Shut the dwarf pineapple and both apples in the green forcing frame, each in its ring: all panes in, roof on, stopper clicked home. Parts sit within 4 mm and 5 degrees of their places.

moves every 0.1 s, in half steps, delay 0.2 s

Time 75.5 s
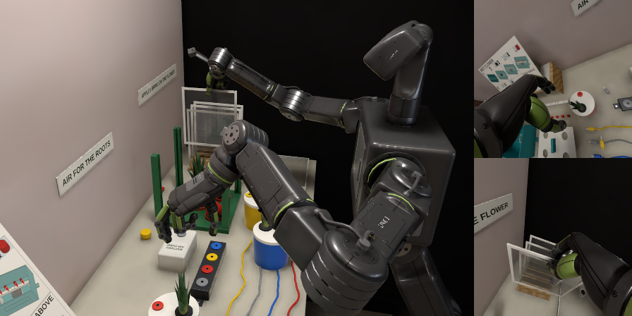C527 R478619632469592523525484595000t515540623i523552626m507552625r490542556l478541551e554618591 L482624421500600500599500516073t515497624i524409625m506409625r490460566l478460559e541593357

R500430450
R498448460e488454489 Le499498502
R497456465e508430506
R501458469e516420508
R500452460e516414498
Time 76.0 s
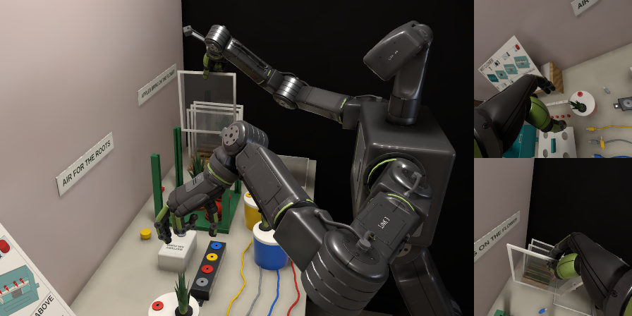C527 R476600618469592524525484595000t515540623i523552626m507552625r490542556l478541551e548605587 L482625420500600500599500516073t515497624i524409625m506409625r490460566l478460559e541593357

R499446444e508406484
R497438428500498500500i493474485m498480487r500501499l500501500e501404469
R494440415e498406456
R495446403e494412443
R497454400e491422437
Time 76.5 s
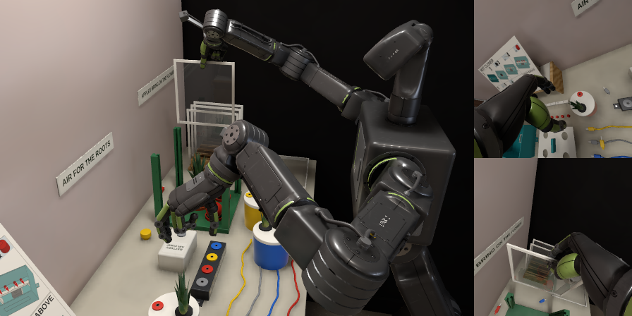C527 R476587603470592524525483595000t515540623i524552625m506552625r490542556l478541551e552581586 L482624421500600500599500516073t515497624i524409625m506409625r490460566l478460559e541593357

R496468397e490434431
R496478394e487444429
R494488393e484456427
R494496393e480466425
R494502393501498498500e480474422
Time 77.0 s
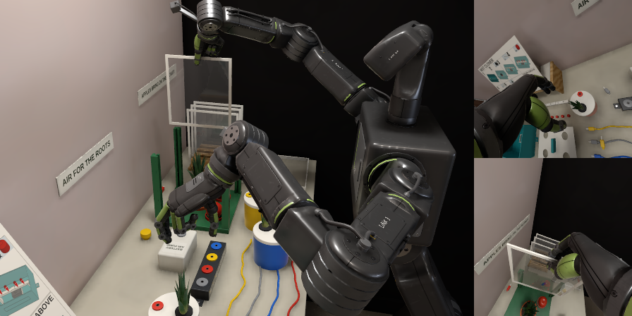C527 R474578575470592524525483595000t515540623i524552625m506552625r490543556l478542551e550561569 L482624420500600500599500516073t515497624i524409625m506409625r490460566l478460559e541593357

R493506395e479482419
R492510399e479490419
R494514407e480498425
R496516423e483504438
R497518447e485510457
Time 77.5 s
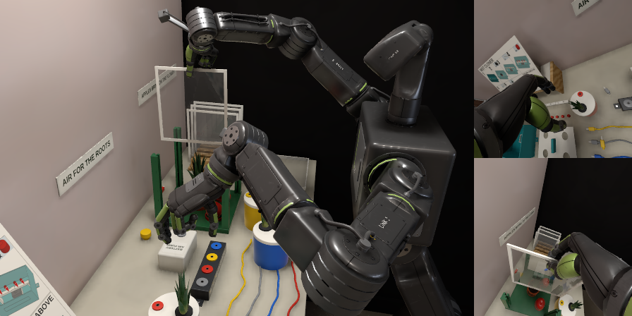C527 R471581546470592525524482595000t515540623i524552625m506552625r490543556l478542551e546554548 L482624420500600500599500516073t515497624i524409625m506409625r490460566l478460559e541593357

R500514471498498499500e490508475
R502506489
hold
Rt509543472m499480489
hold
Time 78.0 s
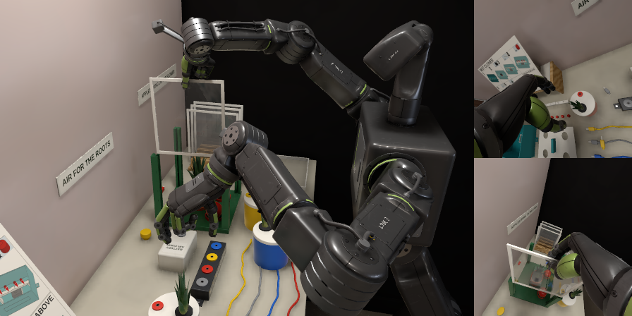C527 R469584536471592525524482596000t515540623i524552625m506552625r490543556l478542551e543555538 L482624420500600500599500516073t515497624i524409625m506409625r490460566l478460559e541593357

hold
hold
hold
R506498506
hold
